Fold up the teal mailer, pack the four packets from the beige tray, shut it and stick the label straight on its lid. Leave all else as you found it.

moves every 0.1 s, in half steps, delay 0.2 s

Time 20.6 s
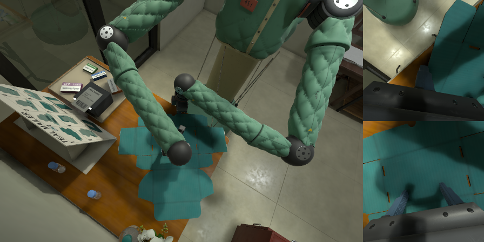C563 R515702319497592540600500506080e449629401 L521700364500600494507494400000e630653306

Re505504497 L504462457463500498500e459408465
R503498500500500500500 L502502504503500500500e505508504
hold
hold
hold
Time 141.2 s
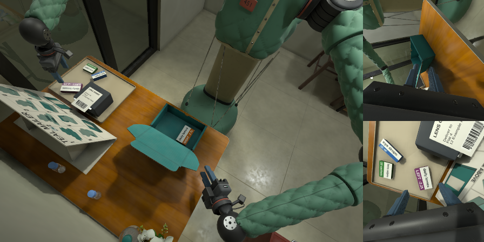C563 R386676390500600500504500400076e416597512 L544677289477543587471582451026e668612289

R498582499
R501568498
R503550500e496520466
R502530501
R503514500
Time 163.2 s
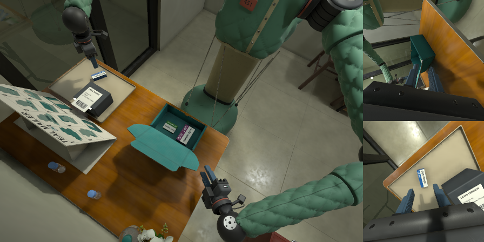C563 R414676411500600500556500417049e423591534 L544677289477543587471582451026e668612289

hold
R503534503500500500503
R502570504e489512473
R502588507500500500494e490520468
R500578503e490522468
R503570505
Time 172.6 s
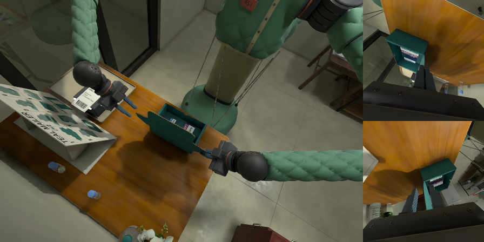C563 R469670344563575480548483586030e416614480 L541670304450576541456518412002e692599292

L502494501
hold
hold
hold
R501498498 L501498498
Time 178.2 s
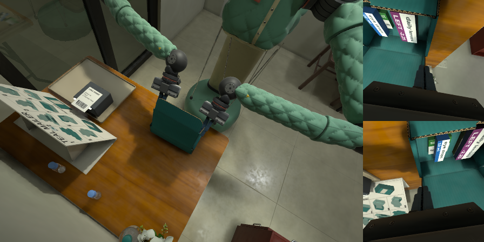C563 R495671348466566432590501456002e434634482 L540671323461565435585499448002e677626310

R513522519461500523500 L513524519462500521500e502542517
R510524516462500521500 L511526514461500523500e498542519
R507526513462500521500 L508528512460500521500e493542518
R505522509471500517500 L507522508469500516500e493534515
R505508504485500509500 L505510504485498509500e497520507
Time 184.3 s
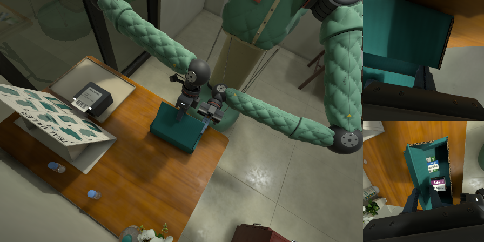C563 R519667340484595472545532583028e438611444 L542680328456521413589501455002e673641316

L502498501502502501514
hold
hold
hold
hold
hold
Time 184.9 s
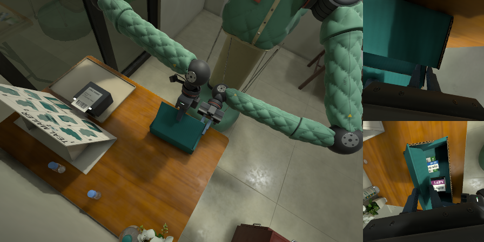C563 R519668340484595472545532584028e438611444 L542680328455521413589502454016e673641316

L509494520
L525486551e501510506
R502500501 L539480573e499512507
L542478578e495514509
L543486555501506498484e520502504
L542498518506518492500e562470493
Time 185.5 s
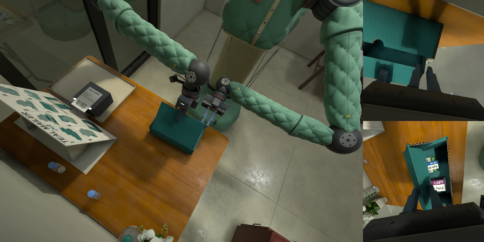C563 R519668340484595472545532583028e438611444 L547678337455521414589502454016e674643317

R503502503495500503500 L543508488512526489500e594442486
R507508508487500507500 L546510478513530487500
R507516513477500512500 L525508463512524489500
R507522516472500516500 L482508439507512495500e527454489
R507526516468498518500 L453510437e484476487
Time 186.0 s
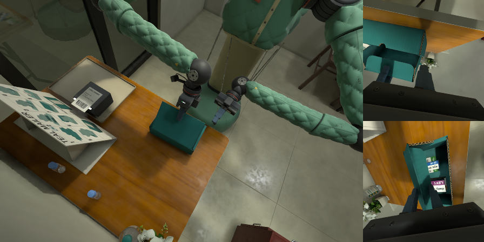C563 R519669340482593468544537582028e438612445 L558678342443531424580500440000e691634316

R507528516466498516500 L447510454e465494490
R507528516466500516500 L459510480
R507526513469500516500 L479508494
R507524511472500516500 L493510499
R505522509473500514500e511532506 L499510502
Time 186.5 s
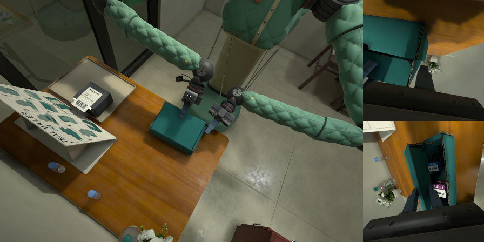C563 R521676344468574441535567565028e438620450 L549681329440534428577500436000e690629313

R505516507480500512500 L500510503
R503508505 L500506503
L499502502
hold
hold
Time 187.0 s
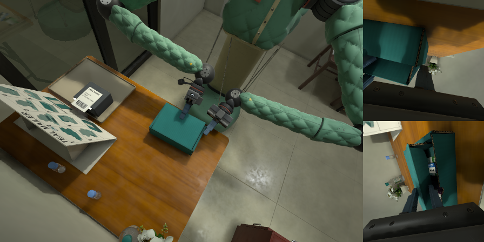C563 R522681346462560430528580553028e439627452 L548684329439534428577500436000e689631314

R499498502519498489508
R500500503538498479518
R502496507546500475500
R507496513546500475515e497468482 L502502501
R511494522546500475500e497466482
R514496527543500476500e501482486
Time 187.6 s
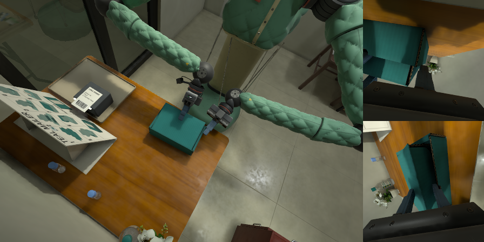C563 R522681347470578445536563569047e438623451 L548684329439534428577500436000e689631314

R512506523528500484500e503500493
R511520522e504510498
R507526516
R506526512
R502522507
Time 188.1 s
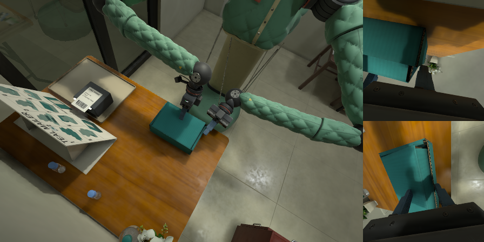C563 R525683352484594469544535583058e438619449 L548684329439534428576500436000e689631314

R502516504
R502510501
R500506500500500500475
R495498491
R491494482
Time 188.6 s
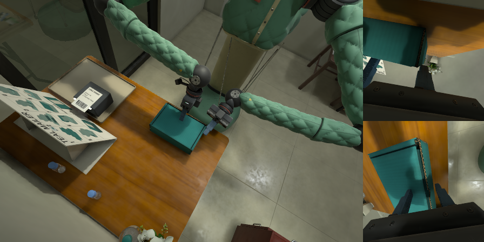C563 R525688353484594469544535583058e438622450 L548684329439534428576500436000e689631314

R493492487
hold
R500496500
hold
hold
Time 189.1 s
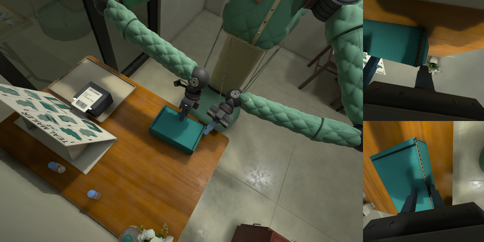C563 R524688350484594470544534583033e439621449 L548684329439534428577500436000e689631314

R494458511503514484500 L500488500516498487500e489474488
R482424519505526468500 L500472500532494477500e484450479
R450432524506530464500 L500462503539492475500e478444480
R419460527505530465495 L500462503540492473500e478444480
R401474528505530465500 L498466496541492471500e477446481
R399478526505530465500 L496468492540492473534e475446483
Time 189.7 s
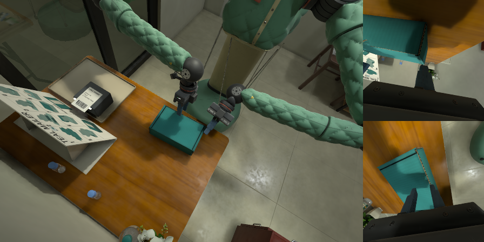C563 R519677353496597474561523576033e434618458 L548680328447553434579502439000e687623311

R399480523506530467500 L495470483540492473500
R401480523506528467500 L496474479540492473500
R404480523505528465500 L496476476540492473500
R401478523505530465500 L496478473540492473500
R403480524505528468500e495488563 L496478473539492475500e464472491
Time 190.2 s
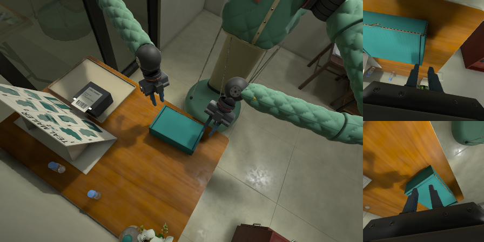C563 R493672359520595477582496557028e427614486 L547672325469584457584503446034e682610307

R400480525506530467500e497488554 L496478473540492473500
R400478522505530465500e499494548 L494476472540492473500
R400482519505530465500e501498540 L495480475537494476500
R403486514505528468500 L500486484523496485500
R402488510506530467500
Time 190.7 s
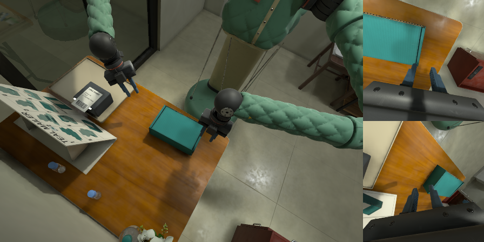C563 R465667366543586473589466531028e426610506 L545667318494599490588501453034e673602304

R401492508505530465500
R399496503505530465500
R400502496505530465500
R401508492506530467500
R399508488506530467500e503526458
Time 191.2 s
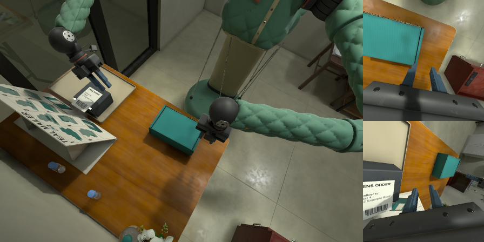C563 R437665368560571463578438506028e426611513 L545665316500600500589500454034e670601304

R400510486505530468500e502526450
R403510483504528467500e505532443
R405512484505528468500
R403510483505530468500
R409510485504528470500
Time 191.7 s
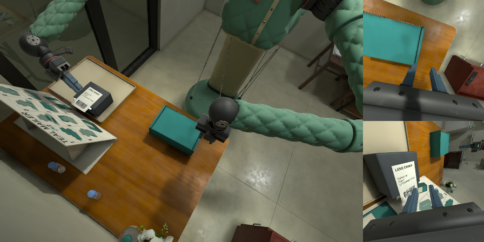C563 R410668364568553449553417484028e427617506 L545666316500600500589499454034e670602304

R447506493502518481500
R487500497
hold
hold
hold
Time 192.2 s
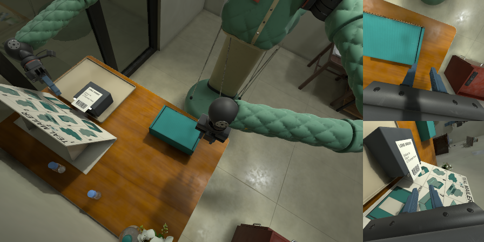C563 R391671361567540438530408473028e429623497 L544666316500600500589499454034e671601304

hold
hold
R504496498
hold
hold
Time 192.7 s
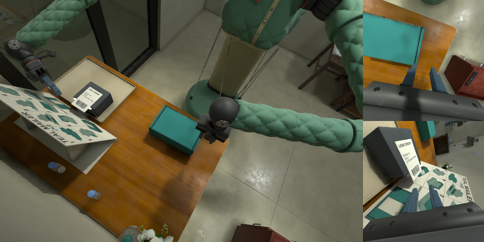C563 R392671361567541438530409473028e429623497 L545666316500600500589500454034e671601304

hold
R511516499492498488500e516544461
R519538495480496476500e532586444
R526552493475496470500e544610433
R526546493476496473500e547600433
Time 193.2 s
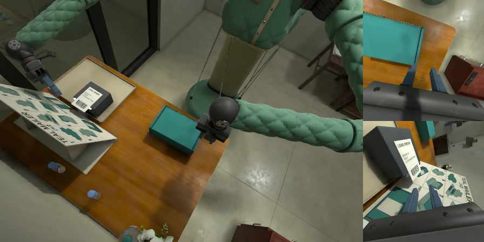C563 R392671361568537437528407475028e429625496 L545665316500600499589500454034e671601304

R534532486485496483500e544578446
R542512480e532552464
R543498478498500499500
R541498481
R526498487
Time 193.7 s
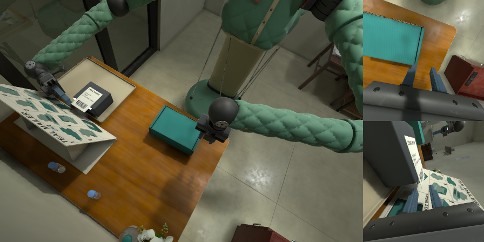C563 R400682357575514436511401490028e439646488 L544666316500600500589499454034e671601304

hold
hold
R502496501500500500472
hold
hold
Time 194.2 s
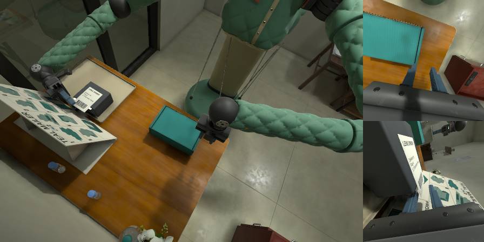C563 R405683354575514436510401491028e440649489 L544666316500600500589500454034e670601304

hold
hold
hold
hold
hold
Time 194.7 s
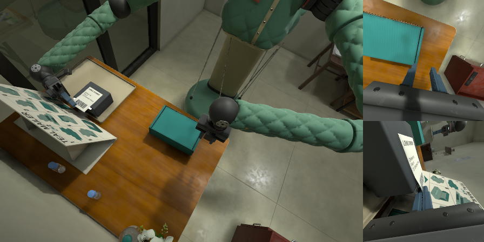C563 R405682354576514436510401491000e440648488 L545666316500600500589500454034e671601304

R504492501
R502470501
R500446503
R502432501
R504434501e491480495
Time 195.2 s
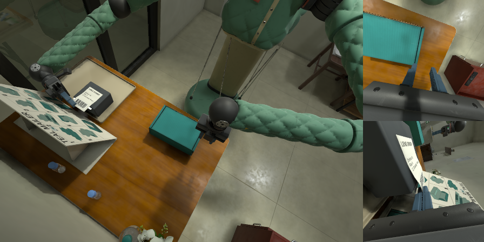C563 R405681354576514436510401491000e439648489 L544666316500600500589499454034e670601304

R503434500e489476494
R503436500
R504460501
R503482503
hold
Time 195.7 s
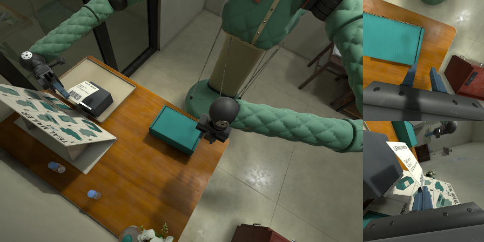C563 R405664354575514436510401491000e436642494 L545666316500600500589500454034e671602304

hold
hold
hold
hold
R503494503
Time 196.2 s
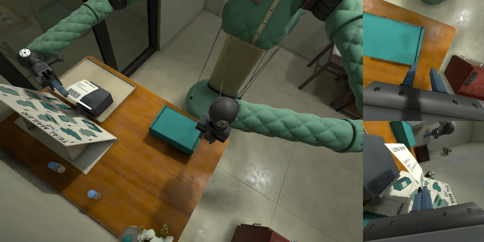C563 R405662354575514436510401491000e436641494 L545666316500600500589500454034e670602304

hold
hold
hold
R542498493
R581498486498500499500
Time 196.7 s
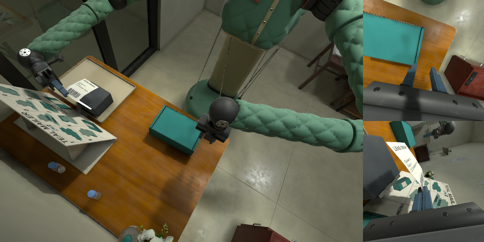C563 R405662355575514436510401491000e436641494 L545666316500600500589500454034e671601304

R596498483497498497500
R596498483e510522503
R598500481498498499500e510518500
R596500483497498497500e511520499
R593500483
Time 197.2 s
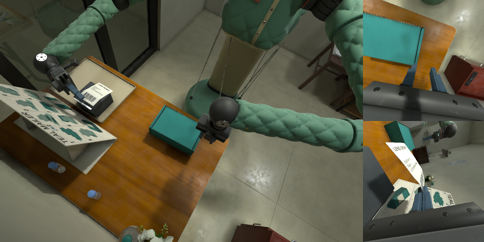C563 R421663351576512436509401492000e437645500 L545666316500600500589500454034e671602304

R595500481497498497500 L502498501
R596500480
R597504478498498499500e515526481 L496496502
R593504477498498499500e515524476 L466492514
R591506476497498497500e515528471 L432488527
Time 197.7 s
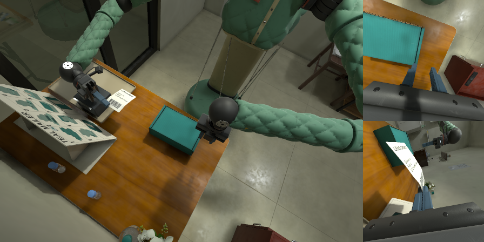C563 R448664346577510437507400494000e440651502 L544666316500600500589500454034e670602304

R588510474497498497500e518532468 L414486533
R591510470e520534462 L408484534
R591508471498498499500e521532461 L412484532
R596508470497498497500e523532459 L420484533
R595510469 L452488521
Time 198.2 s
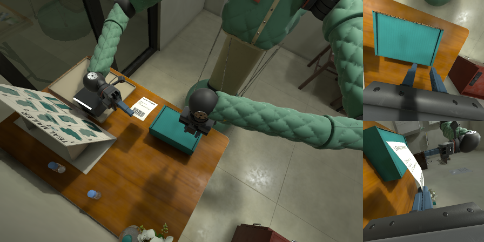C563 R472667339578507438506400496000e444657498 L527663322501600500589499454034e652601304

R591510471498498499500 L485494506
R594510470498498499500
R582510471498500499500e525530456
R552506483e516518467
R519500495e509508479
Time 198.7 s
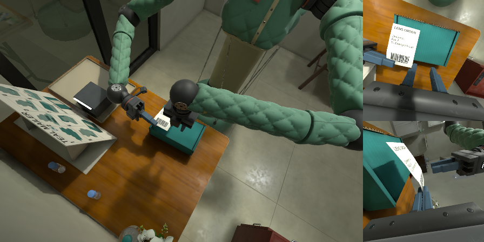C563 R497670330580504440504400498000e450665490 L516662326500600500589499454034e640601306

hold
hold
hold
hold
R503498500 L504496501
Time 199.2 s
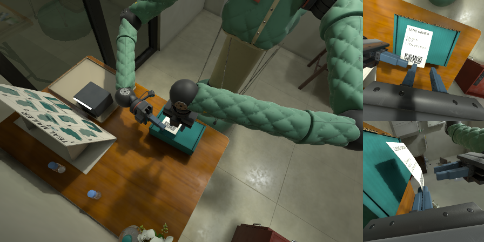C563 R503672328580504439503400498000e451666488 L515662326500600499589499454034e640601306

L506496502
hold
hold
L503496500
hold
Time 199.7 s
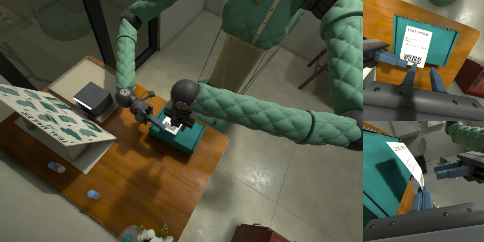C563 R503672328580504439503400498000e451666487 L516662326500600500589500454034e641601306

R506504505500498500500 L504500521
R511520514500494500500 L507508562502500501500
R510532516 L508520589
R507538508499496502500 L510530590e478526508
R503530500 L512546574
L514568553
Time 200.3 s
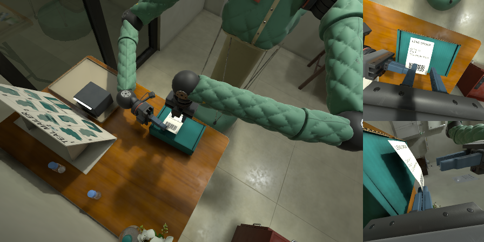C563 R504676330581504442503400498000e453668489 L517664337500600500589500454034e639604306

R503502500500500500500 L513580531
L506568512
L503552505e494530508
L502528501
L503516500
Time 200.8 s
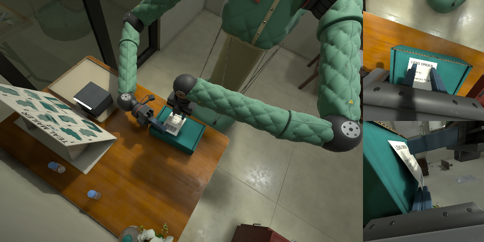C563 R504680330582503442504400499000e455670488 L519681349500600500589500454034e638614308

L503512500
R503496500500500500514 L503508500
R503496500500500500509
hold
hold
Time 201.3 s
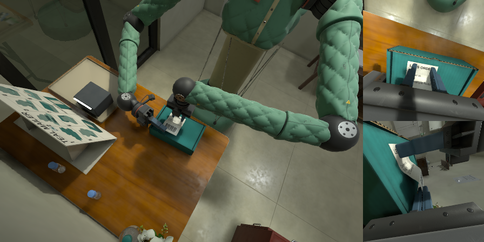C563 R504680330582503442504400499002e455670488 L518686349500600500589500454034e637616309

hold
hold
R489494491503498503500
R466490475507492508500e484472453
R452484487510486516500e468448451
